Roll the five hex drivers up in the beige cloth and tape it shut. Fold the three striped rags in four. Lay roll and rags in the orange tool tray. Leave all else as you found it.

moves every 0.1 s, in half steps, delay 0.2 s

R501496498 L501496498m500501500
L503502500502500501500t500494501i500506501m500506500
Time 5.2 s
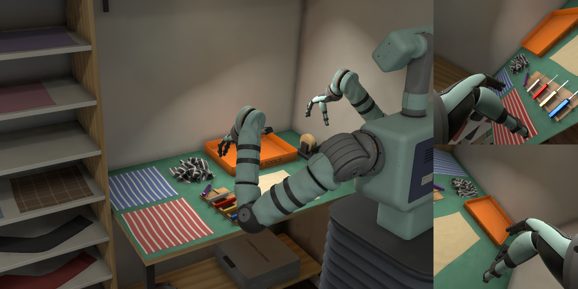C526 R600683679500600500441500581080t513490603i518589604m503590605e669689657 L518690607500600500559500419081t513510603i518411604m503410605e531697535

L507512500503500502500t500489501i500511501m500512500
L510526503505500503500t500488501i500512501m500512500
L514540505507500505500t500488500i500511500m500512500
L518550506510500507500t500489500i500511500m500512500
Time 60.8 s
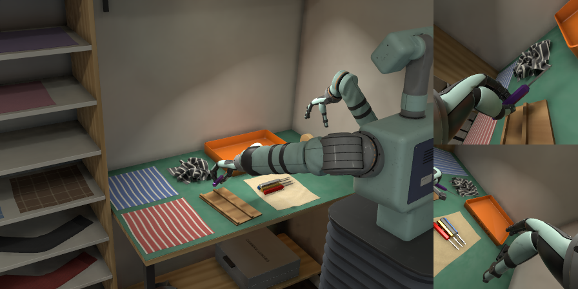C526 R600685679500600500441500581080t513490603i518589604m503590605e662695651 L512739658469595509587532462011t512471604i517448605m504447605e534676576

L563496505506524502500
L564496506504522501500e500500500
L564496506504522501500e500498503
L563496505507524500500e502502501
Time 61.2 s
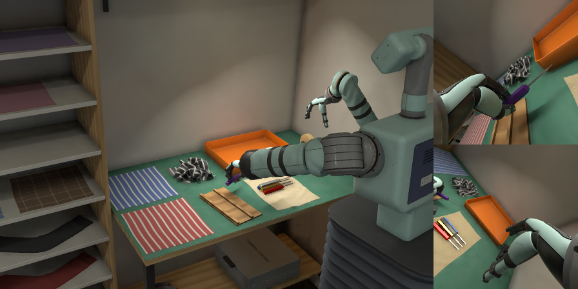C526 R600685679500600500441500581080t513490603i518589604m503590605e662695651 L526739659470593519578536449011t512471604i517448605m504447605e534677574

L563496505507524500500e504502501
L564496503507524500500t501485495i500511497e507502505
R502496497 L564498503506524499500
L563498505506522499500
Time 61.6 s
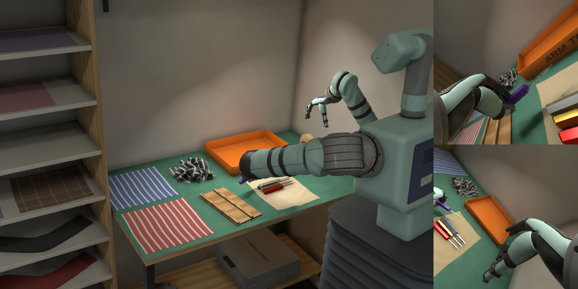C526 R600685679500600500441500581080t513490603i518589604m503590605e662695651 L540738661473592528568539437011t512471604i517448605m504447605e534677574

L561496507506522499500
L558498504506522499500
L554500504506520499500e507498510
L539506503504516501500
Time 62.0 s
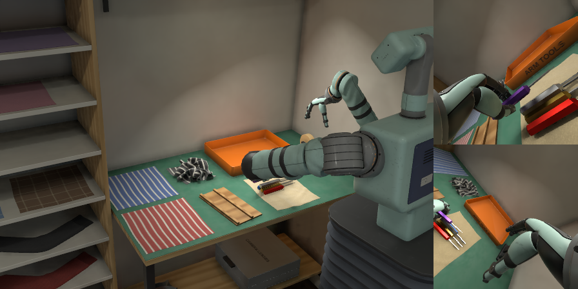C526 R600685679500600500441500581080t513490603i518589604m503590605e662695651 L554738663479591537556542428011t511472604i517449605m504447605e536679575

L523512502503510500500
L510516500
L502518497
L500514497
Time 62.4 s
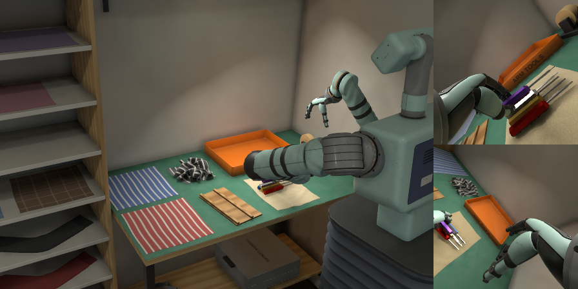C526 R600685679500600500441500581080t513490603i518589604m503590605e662695651 L562741664483590541549544424011t511472604i517449605m504447605e538680576

L501508498
hold
hold
hold
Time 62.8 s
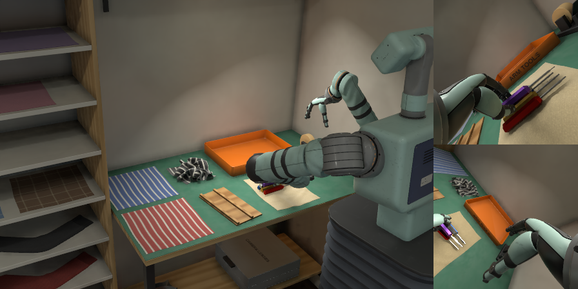C526 R600685679500600500441500581080t513490603i518589604m503590605e662695651 L562744664483590541549543424011t511472604i517449605m504447605e539681576

L498500499
L498504499501500498500
L500504500
L500504500503498500500
hold
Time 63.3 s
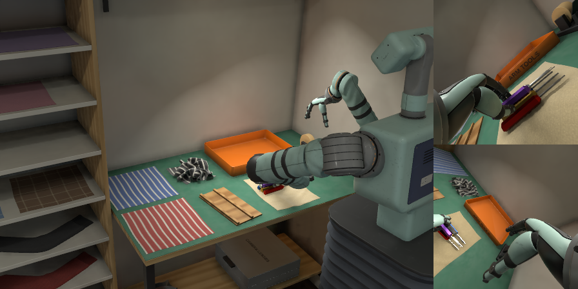C526 R600685679500600500441500581080t513490603i518589604m503590605e662695651 L562745665484590541549543424011t511472604i517449605m504447605e539682576

hold
hold
Lt502488496i500507497m500505498
Lt501496499i500503499m500502499
Lt500501500i500499500m500499500
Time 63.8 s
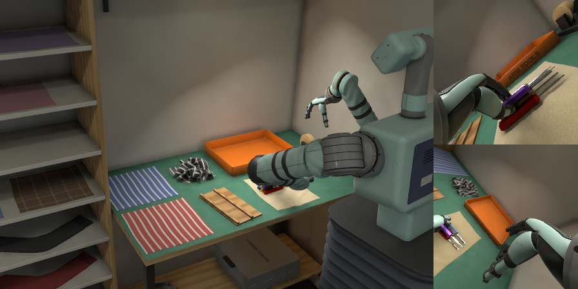C526 R600685679500600500441500581080t513490603i518589604m503590605e662695651 L562746665484589542550544425011t511472604i517449605m504447605e540682576

Lt500501500i500499500m500499500
Lt500501500i500498500m500498500
Lt500502500i500498500m500498500
Lm500498500
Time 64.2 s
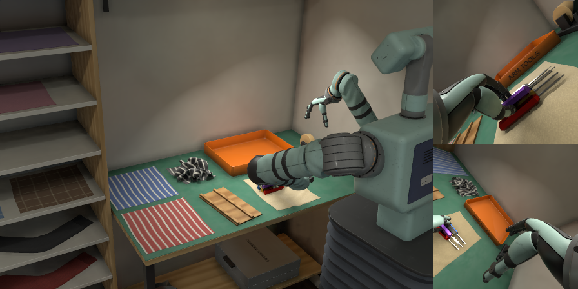C526 R600685679500600500441500581080t513490603i518589604m503590605e662695651 L561746665484589542550544425015t511474604i518447605m504446605e540682576

Lt500502500m500499500
Lt501502500i500499500
Li500499500
hold
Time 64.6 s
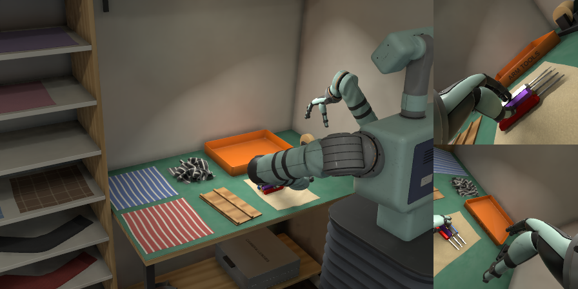C526 R600685679500600500441500581080t513490603i518589604m503590605e662695651 L561746665484589542550544425019t511476604i518445605m504444605e540682576

Lt501501500
hold
hold
L500494497
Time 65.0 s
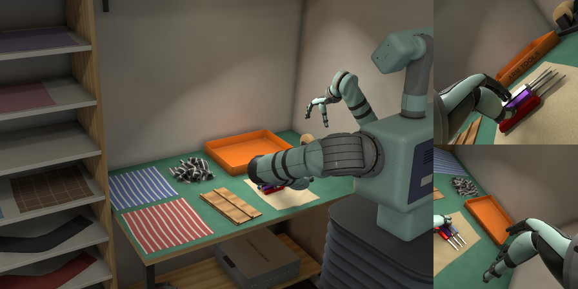C526 R600685679500600500441500581080t513490603i518589604m503590605e662695651 L561746665484589542550544425020t512477604i518444605m504444605e540682576

L500492497t501501501
L502486497498500499500
L503482492m499500500e490486503
L502476487496504499500t500499500
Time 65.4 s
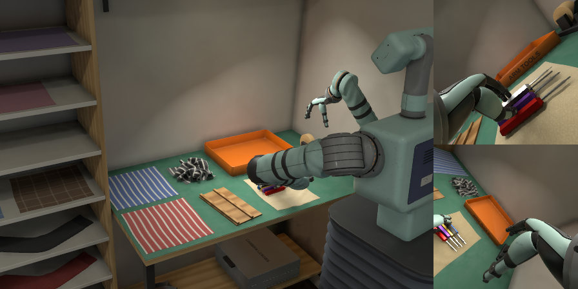C526 R600685679500600500441500581080t513490603i518589604m503590605e662695651 L561745665484589542550544425021t513478605i518444605m504444605e539682576

L501468481490506497500
L501462474485506497500
L500460468483508496500
L501460467482510494500
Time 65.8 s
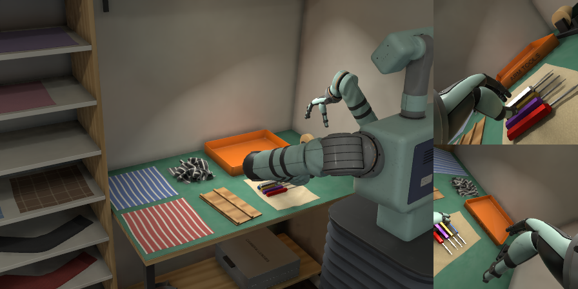C526 R600685679500600500441500581080t513490603i518589604m503590605e662695651 L562740662486591538548540422021t513478605i518444605m503444605e536678575

L499462470482510497500e472450495
L500470476487508498500
L502480484490504497500
L501490491
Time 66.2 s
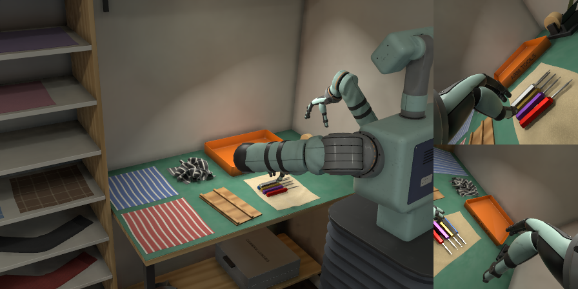C526 R600684679500600500441500581080t513490603i518589604m503590605e662695651 L562732655491596526543528414021t513477605i518444605m503444605e527667573

hold
hold
hold
L503496500
B501502499
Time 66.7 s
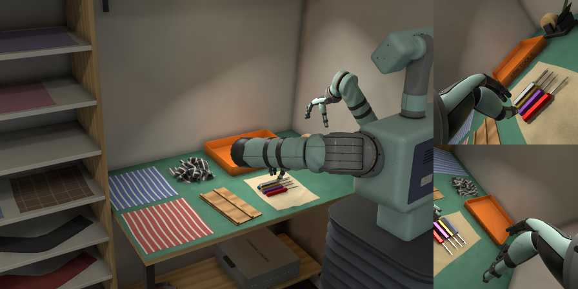C526 R600685679500600500441500581080t513490603i518589604m503590605e662695651 L562730653492597523542524413021t513477605i518444605m503444605e527666572

L506496499 B502503499
L507498497 B502504499
L507498497 B502505498
L510496497 B503506497
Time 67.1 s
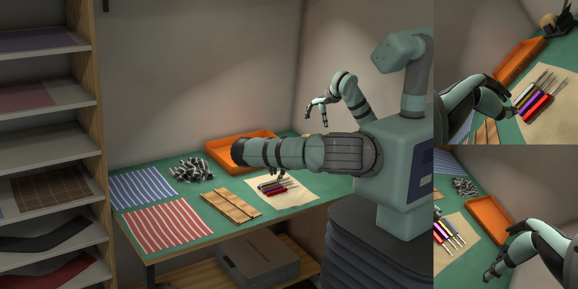C526 R599685679500600500441500581080t513490603i518589604m503590605e661695651 L562730653492597523542524413021t513477605i518444605m503444605e526666573

L512496496500498500500 B504507497
L514498498 B504508497
L517498497500498500500 B504509496
L517498497 B505510496
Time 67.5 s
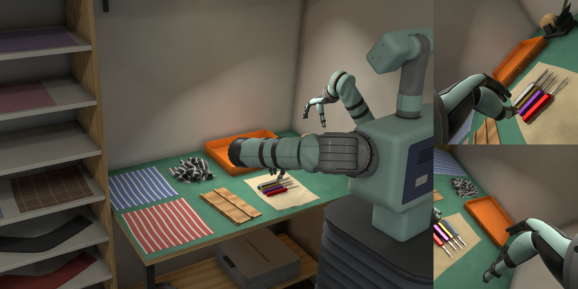C526 R597685679500600500442500582080t513490603i518589604m503590605e659695650 L562730653492597523542524413021t513477605i518444605m503444605e524667574

L517496497 B506511496
L520496497500498500500 B506512495
L520498497 B506512495
L521498498500498500500 B506513495
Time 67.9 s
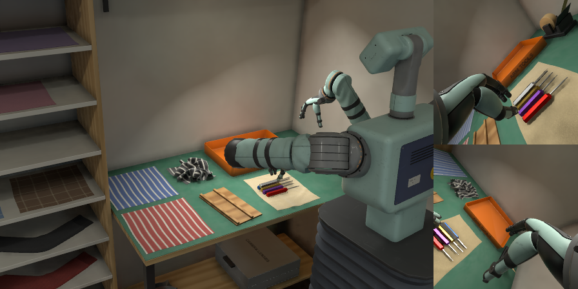C526 R593685678500600500443500582080t513490603i518589604m503590605e655695649 L562730653492597523542524412021t513477605i518444605m503444605e521669577

L524496497e515504513 B507514494
L522496496502498501500e515504513 B507514494
L522498496500496500500 B507514494
L524498497 B507514494
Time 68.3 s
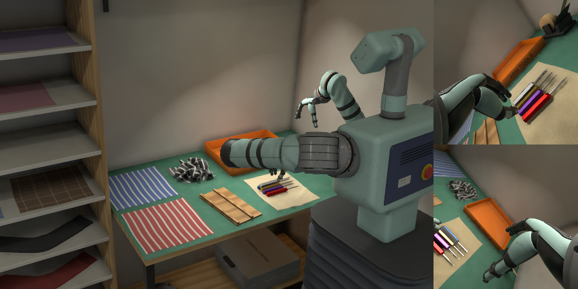C526 R590684678500600500445500583080t513490603i518589604m503590605e651695648 L562730653492597523542524412021t513477605i518444605m503444605e519670579

L524496497500498500500 B508515494
L527496497502498501500 B508515494
L524498497 B507515494
L525498496500498500500 B507515494
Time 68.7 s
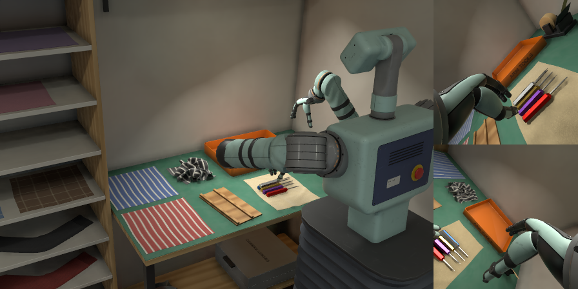C526 R584685678500600500446500584080t513490603i518589604m503590605e644695646 L562730653492597523542524412021t513477605i518444605m503444605e515673583

L525496496500496500500 B508515494
L524496497 B508514494
L521498498500498500500e517502510 B507514494
L524498497500498500500 B506513495
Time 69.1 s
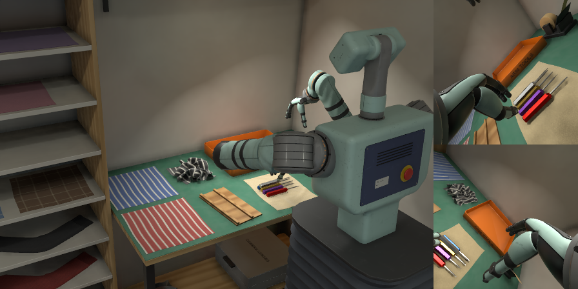C526 R580684678500600500448500585080t513490603i518589604m503590605e640695645 L562730653492597523542524413021t513477605i518444605m503444605e513675585

L522496496 B506513495
L522496496500498500500 B507513495
L520496497 B506512495
L516498499501498498500 B505511495
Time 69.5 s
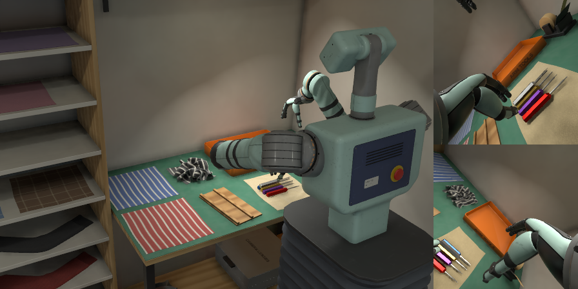C526 R575684678500600500449500586080t513490603i518589604m503590605e634695644 L562730653492597523542524412021t513477605i518444605m503444605e511677588

L517498497 B505510496
L518496496500498500500 B505509496
L515496496 B504508497
L511498498 B504508497
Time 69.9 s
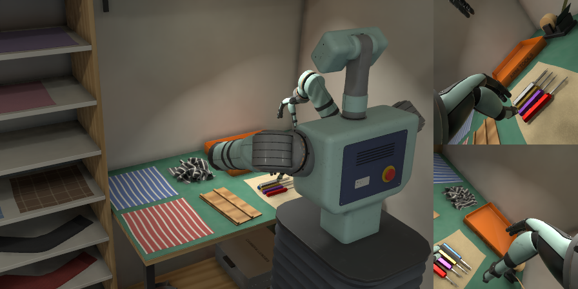C526 R571685678500600500450500587080t513490603i518589604m503590605e630695643 L562730653492597523542524412021t513477605i518444605m503444605e510679590

L511498498502498501500 B504507497
L508496499 B503505498
L507496497 B502504499
L507496497 B501503499
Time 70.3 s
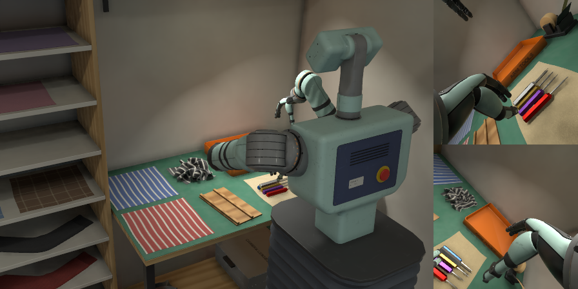C526 R569685678500600500451500587080t513490603i518589604m503590605e627695643 L562730653492597523542524413021t513477605i518444605m503444605e509680591

L505496496 B501502499
hold
hold
R503500495500494500500t500501501i500499501m500498500 L501496496500504500500t500501500i500498500m500499500
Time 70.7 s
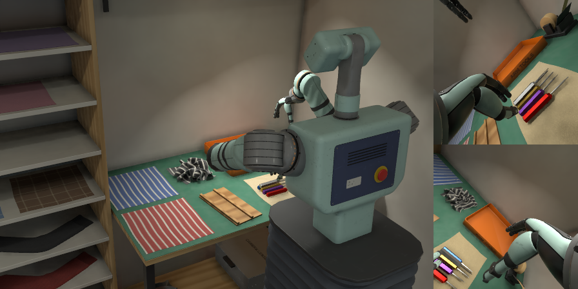C526 R568685678500600500451500587080t513490603i518589604m503590605e627695642 L562730653492597523542524413021t513477605i518444605m503444605e509680591

R510506490500488500500t500507501i500493501m500493500e527502504 L500494493498512499500t500503500i500497500m500497500
R516514484500482500500t500511501i500488501m500488500e547504504 L501492488496520499500
R521520481500474500500t500514501i500490500m500488500e546512494 L502492487496524499500
R522522479500470500500t500512500i500494499m500488500 L502490487496528499500
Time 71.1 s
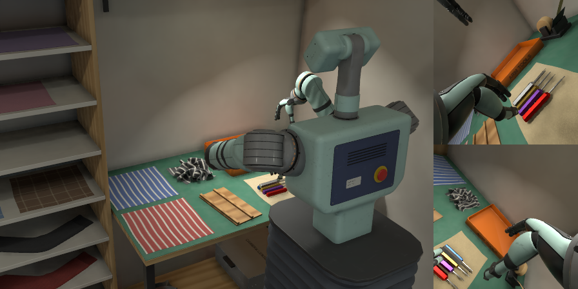C526 R570687676500600500444500583073t513496604i518581607m503583605e632696643 L562730652494597522534523409025t513479605i518442605m503442605e506678591

R522524479500470500500t500512500i500493499m500488500 L500490486494530498500
R525526479500468500500t500512500i500490500m500488500 L502490484494530498500
R525526479500468500500t500512500i500489500m500488500 L502490484494530498500
R522524479500470500500t500509500i500489500m500495500 L502490484493530500500e474464499
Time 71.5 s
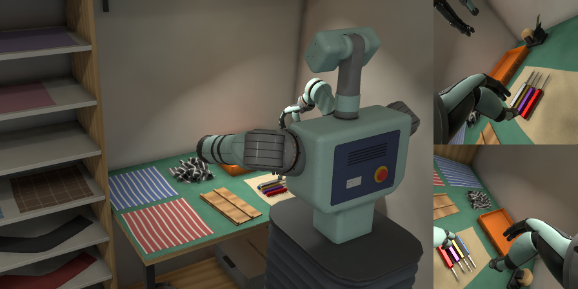C526 R576693672500600500426500567045t513511605i518570606m503567605e641701638 L563728649499598519513519403026t513480605i518441605m503441605e499672591

R522524479500470500500t500503500i500495500m500495500 L502490487494530501500e477462501
R525526479500468500500m500499500 L503490485496530499500e478466499
R525526479498468499500t500506499i500495499m500496499 L502490484494530501500
R524524480498468499500t500502500i500498500m500498500e518516474 L502488487494530501500
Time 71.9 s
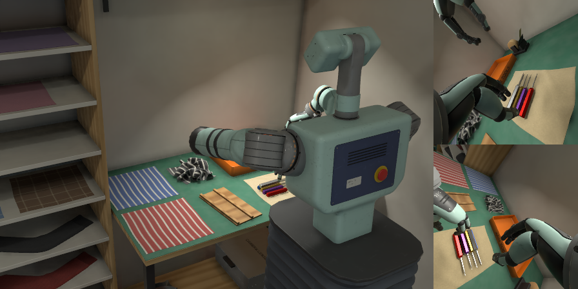C526 R581699668500600501412499548030t513518605i518561606m503560605e648706632 L564727646503599515491515402026t513480605i518441605m503441605e494665590

R524526480500470500500t500505499i500495499m500498500 L502490487493530500500
R523526477500470500500t500499500i500501500m500500501 L503492485494530501500
R523526477500468500500i500501500 L503490485494530501500
R524526480498468499500m500501500 L503490485493530503500
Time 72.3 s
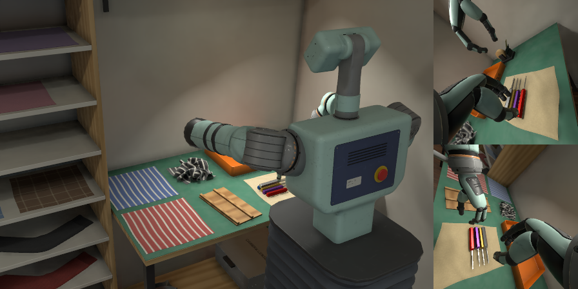C526 R586706664500600500403499525023t513522604i518557605m504558605e653709626 L565725643504599510468511406026t513480605i518441605m503441605e491658590

R524524480498470499500e517508483 L503490485495530504500
R524524480500470500500t500499500e514508480 L503490485496530502500
R523526477500468500500e517506483 L503490485496530502500
R523526477501468498500e518502486 L502490484495530504500
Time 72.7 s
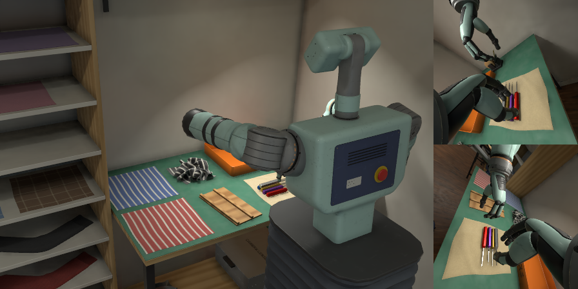C526 R592712659499600500400499501026t513521604i518559605m503559605e657711621 L566724640504600506447507416026t513480605i518441605m503441605e490650591

R524526480501470498500e516502487 L503490485495530504500
R524524480498470499500e515500489 L505490486495528504500
R521522481498472499500 L502492487495526504500
R516516484500478500500 L501492488498520503500
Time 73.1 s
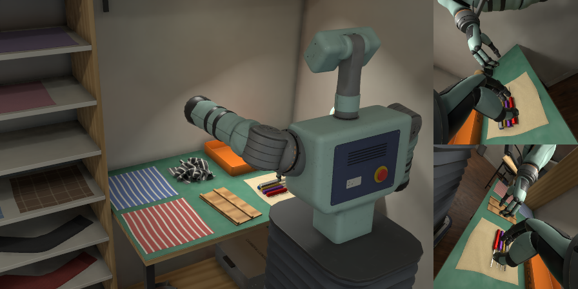C526 R597718655500600500403500477026t513520604i518559605m503559605e661711617 L566722637502600502429502430026t513480605i518441605m503441605e493639594

R510510490500486500500 L501494491499514502500
hold
R501498496
hold
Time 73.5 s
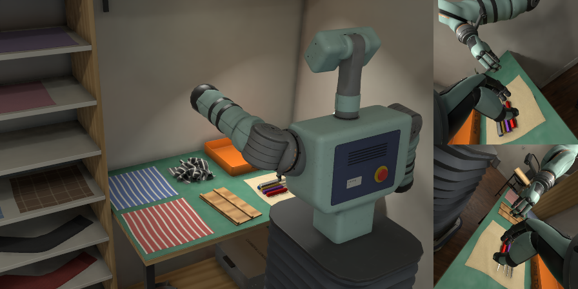C526 R600721653500600500406499466026t513520604i518559605m503559605e663711616 L567721636500600500421501438026t513480605i518441605m503441605e496633595

hold
hold
hold
R500496497
R498494496 L499498494
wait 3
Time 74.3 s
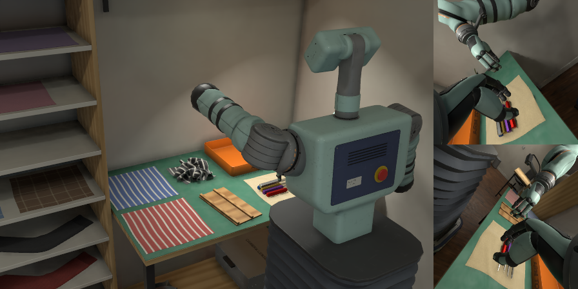C526 R600721653500600500406500466026t513520604i518559605m503559605e663711616 L567722635500600500421500438026t513480605i518441605m503441605e496633595

Le494506498
Le478536489
L501496498e462570478
Le460588469
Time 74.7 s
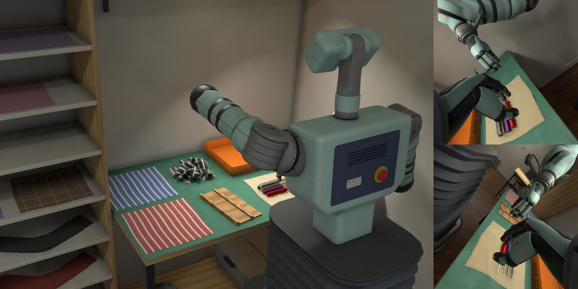C526 R600721653500600500406500466026t513520604i518559605m503559605e663711617 L567722635500600500421500438026t513480605i518441605m503441605e493636594

Le468600465
Le478606462
Le489610460
Le502610460
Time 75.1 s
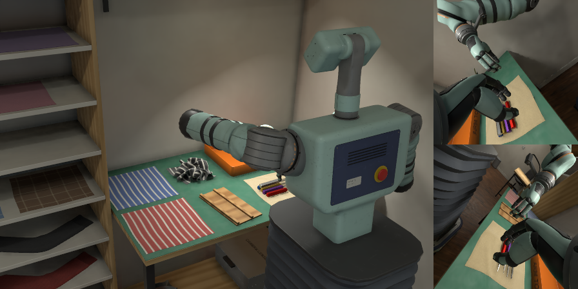C526 R599721653500600500406500466026t513520604i518559605m503559605e663711616 L567721635500600500421500438026t513480605i518441605m503441605e486657587

Le513602460
Le513562475
L500498497
hold
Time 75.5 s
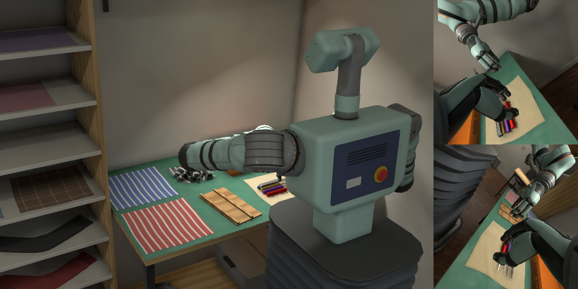C526 R599721653500600500406500466026t513520604i518559605m503559605e663711616 L566721635501600500421500438026t513480605i518441605m503441605e488677580

hold
R500502497500498500500e516492512 L500502497
R500514497e551480531 L500514497e497510508
R501530498500500500500e571476545 L501530498e494524513
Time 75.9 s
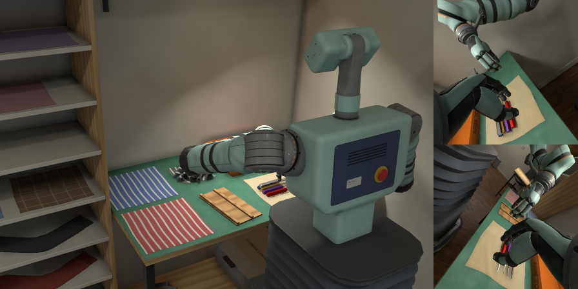C526 R599721653500600500406500466026t513520604i518559605m503559605e663711616 L566722635500600500421500438026t513480605i518441605m503441605e488677579

R501544498e568480546 L501544498498502499500e492536514
R500552500e557482540 L498552499e492542514
R498546499499500502500e541490536 L498548499500500500500e492542514
R500536497e530498531 L500536497e492540514
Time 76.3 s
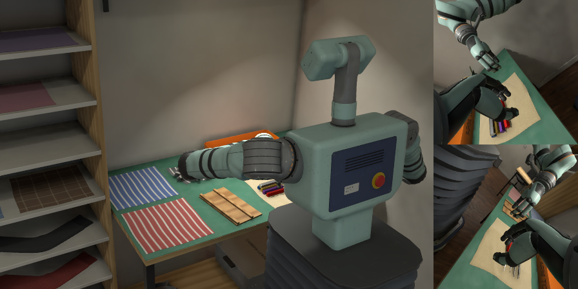C526 R600732653501600500406501466026t513520604i518559605m503559605e679706626 L567732635501600499421500439026t513480605i518441605m503441605e486685582

R501534496e524500529 L499534494e491540513
R501534496e521500529 L500536497e491540516
R500534497e520496531 L501536498e490540517
R498532499e517490534 L500532497e490538517
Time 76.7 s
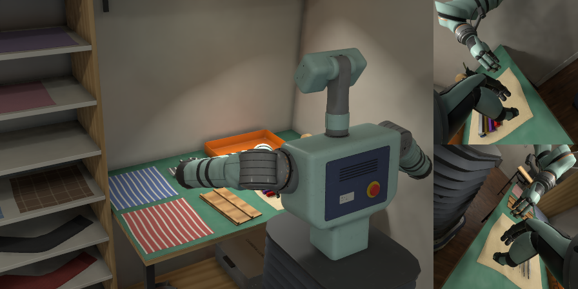C526 R600741653500600499406500466026t513520604i518559605m503559605e685706633 L567741635501600499421500438026t513480605i518441605m503441605e484694585

R500522500502500501500e516482536 L500520497e488530521
R504498501499500502500 L507500505e503498495
hold
hold
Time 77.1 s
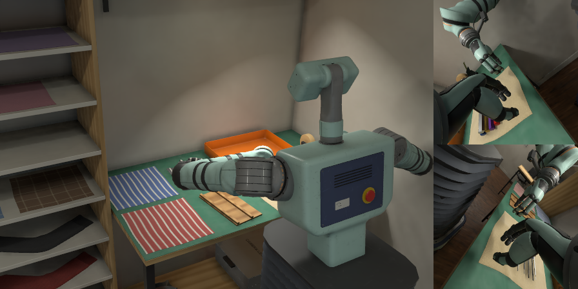C526 R599743653500600500406500466026t513520604i518559605m503559605e687705635 L566741635500600502421501439026t513480605i518441605m503441605e482694587

R504502498
hold
R504496501e494510498
Re491520491
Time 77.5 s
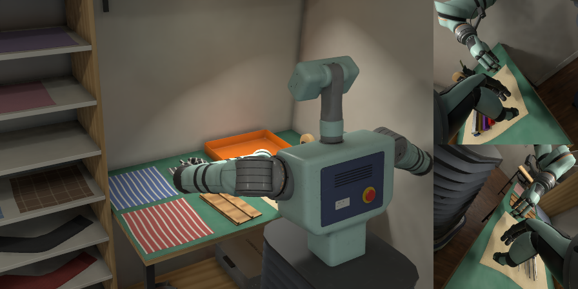C526 R599744652500600499406500466026t513520604i518559605m503559605e687705635 L566744635501600500421500439026t513480605i518441605m503441605e483697586

hold
R506498502e486536482
R503498500e497504500
Re506478516
